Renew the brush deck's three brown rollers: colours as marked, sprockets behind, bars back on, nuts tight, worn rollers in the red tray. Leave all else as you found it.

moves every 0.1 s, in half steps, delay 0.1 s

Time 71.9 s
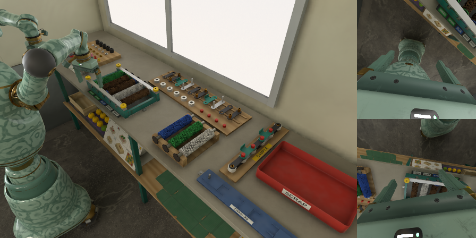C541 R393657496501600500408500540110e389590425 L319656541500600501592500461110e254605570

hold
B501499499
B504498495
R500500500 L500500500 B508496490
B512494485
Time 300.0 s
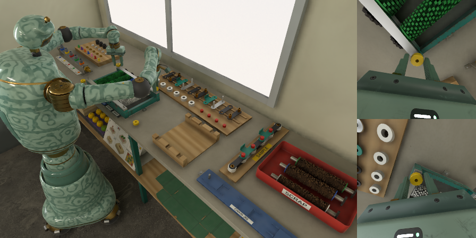C541 R463699549500600500507500400039e455652478 L393701622500600500400500491039e321646617

R500500500500382502500 L498500498500382500500
R500500498500384500500 L500500500500382500500
R498500498502384500500 L500498500500384500500
R498498500502382502500 L500498498500384502500
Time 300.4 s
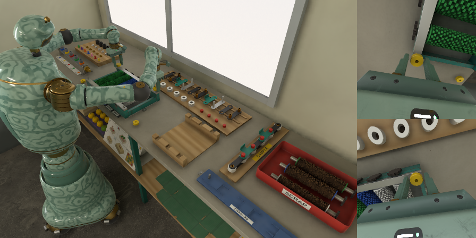C541 R463700549500600500583500444039e454658479 L393701622500600500446500416039e321650617

R500498500500384500500 L500498498500384502500
R500500498500390500500 L500500498500390500500
R498500498500428500500 L498500500500428500500
R498498500500480500483 L498500500500478500483
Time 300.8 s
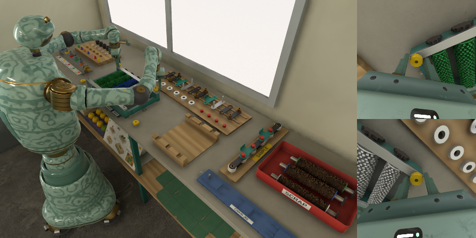C541 R463700549500600500597500523039e453662480 L393701622500600500525500403039e322653617

R500498500500542500500 L500498498500542500500
R500498500500592500500 L500498498500594500500
R500498498500612498500 L500498500500612498500
R500498498500618498500 L498500500500616498500
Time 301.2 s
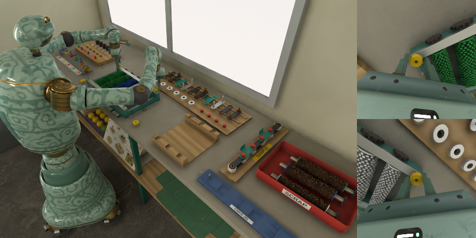C541 R463700549500600500598500482030e454659479 L393701622500600500483500401039e322650617

R500498500500618498500 L498500500500616500500
R500498500500616498500 L498500502500616500500
R500498500498618498500 L498498502500618498500
R500498498498618498500 L500498502500618498491
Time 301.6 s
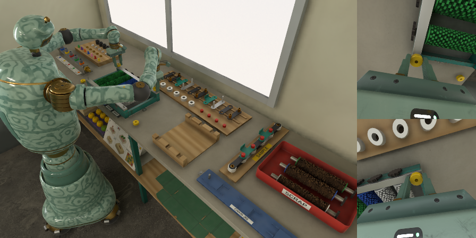C541 R463700550500600501548501412030e455653478 L393701622499600500413499450030e321646617

R500498498498618498500 L501498504502618498500
R500498498498616498500 L501498504502616498500
R500498500498616498500 L501498504500616498500
R500498500498616500500 L503498504500618498500
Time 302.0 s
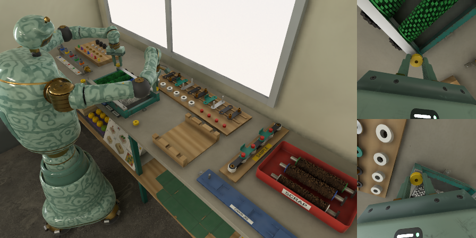C541 R463700550500600501460501408030e455648477 L393701622499600500407499537030e322642617

R500498498498618500500 L503498504500618498500
R502498498498618500500 L503498504499618496500
R500498498498618500500 L503498504499618496500
R502498498498616500500e497466505 L504498501500616498500
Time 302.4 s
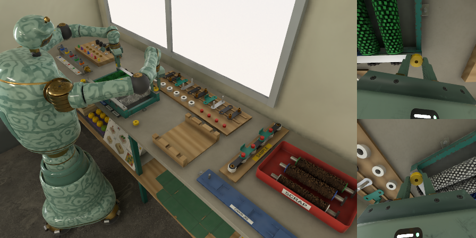C541 R463700550500600500404500473030e455642478 L393701622499600500471499596030e322639617

R502498498500618500500 L504498501500618498500
R502498498500618500500 L504498501498618498500
R502498498498618500500 L504498501498618498500
R502498500498616500500 L504498499498618498500
